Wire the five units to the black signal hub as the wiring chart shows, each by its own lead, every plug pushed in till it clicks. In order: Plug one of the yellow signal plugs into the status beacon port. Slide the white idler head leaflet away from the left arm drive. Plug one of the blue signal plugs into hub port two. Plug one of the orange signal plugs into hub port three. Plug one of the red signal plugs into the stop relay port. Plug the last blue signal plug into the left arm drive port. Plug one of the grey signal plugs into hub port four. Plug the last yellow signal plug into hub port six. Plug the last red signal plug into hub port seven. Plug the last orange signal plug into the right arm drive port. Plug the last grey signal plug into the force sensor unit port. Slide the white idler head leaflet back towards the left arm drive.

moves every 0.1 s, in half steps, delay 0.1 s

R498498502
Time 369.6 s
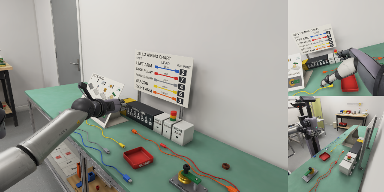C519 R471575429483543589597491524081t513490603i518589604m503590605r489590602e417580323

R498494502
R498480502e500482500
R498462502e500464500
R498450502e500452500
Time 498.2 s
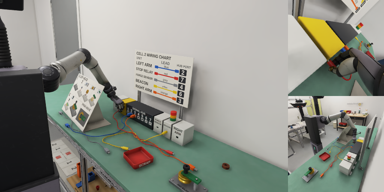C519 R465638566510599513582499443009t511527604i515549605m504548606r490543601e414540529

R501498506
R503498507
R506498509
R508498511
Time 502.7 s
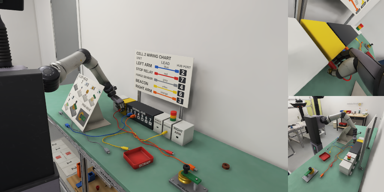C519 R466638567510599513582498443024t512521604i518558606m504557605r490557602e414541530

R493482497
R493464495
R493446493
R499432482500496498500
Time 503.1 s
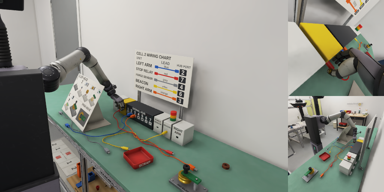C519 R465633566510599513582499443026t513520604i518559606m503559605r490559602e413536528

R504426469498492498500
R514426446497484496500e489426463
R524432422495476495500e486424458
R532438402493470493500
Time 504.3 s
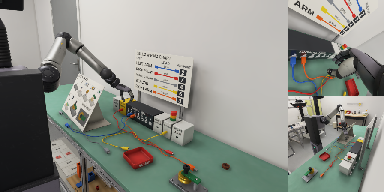C519 R482601518515599506599486493027t513520604i518559606m503559605r490559602e389523526

R540440387491462494500e551540521
R541442382491462494500e580520503
R539444383491462494500e600508489
R536446389491464496500
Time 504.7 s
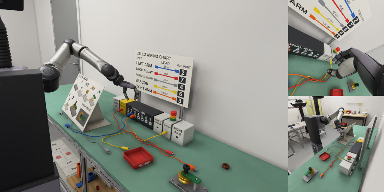C519 R489590497517598504597483516027t513520604i518559606m503559605r490559602e401528528

R534450398491468496500
R527460418491474498500
R519470439493482497500
R509482464496488499500
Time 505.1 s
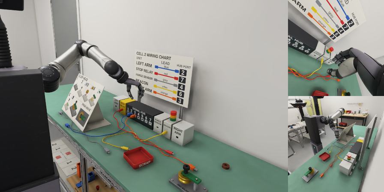C519 R495583482518598502592482534027t513520604i518559606m503559605r490559602e417529523

R503490483
hold
hold
hold
hold
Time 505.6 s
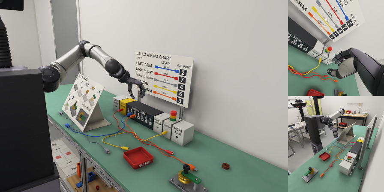C519 R496582480518598502591482536027t513520604i518559606m503559605r490559602e419529522

hold
hold
R496498503
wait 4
B502501501
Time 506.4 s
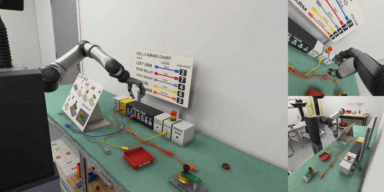C519 R495582480518598502591482536027t513520604i518559606m503559605r490559602e419529522

B508504502
R496498501 B516508503
B525512505
B532515507
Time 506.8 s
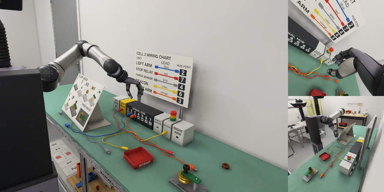C519 R490582484518598502591482537027t513520604i518559606m503559605r490559602e412529526

B539519509
B545522510
B551525511
B555527512
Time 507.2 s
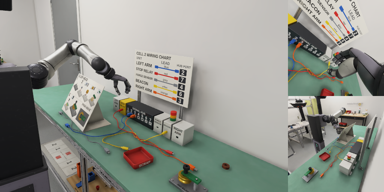C519 R470582498518598503590482540027t513520604i518559606m503559605r490559602e391529538

R496498501 B559529514
B562531514
B564531514
B564531514
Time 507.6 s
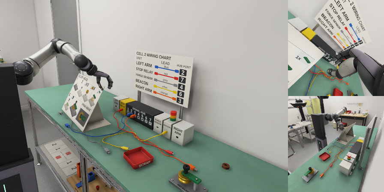C519 R445582515518598503589482543027t513520604i518559606m503559605r490559602e370529549

B563531514
B561531514
B559530514
B556528513
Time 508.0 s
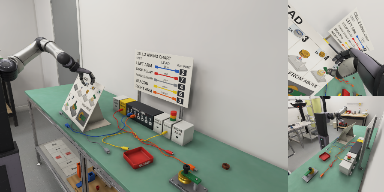C519 R416582533518598504587482547027t513520604i518559606m503559605r490559602e339529565

B551525511
B545522510
B539519509
B532515507
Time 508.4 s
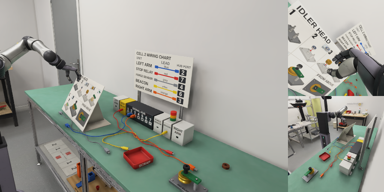C519 R390582548518598505585482550027t513520604i518559606m503559605r490559602e308529578

B525512505
B517508504
B509504502
hold
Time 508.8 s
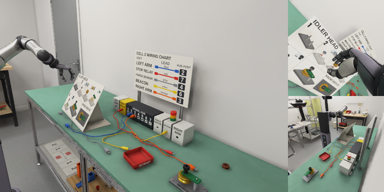C519 R380582553518598505584482551027t513520604i518559606m503559605r490559602e299529582

hold
hold
hold
hold
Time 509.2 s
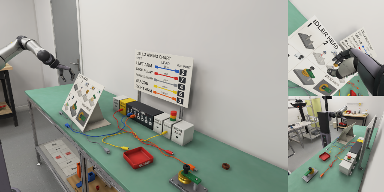C519 R381582552518598505584482551027t513520604i518559606m503559605r490559602e299529582

hold
hold
R499500496
R500508488499500496500
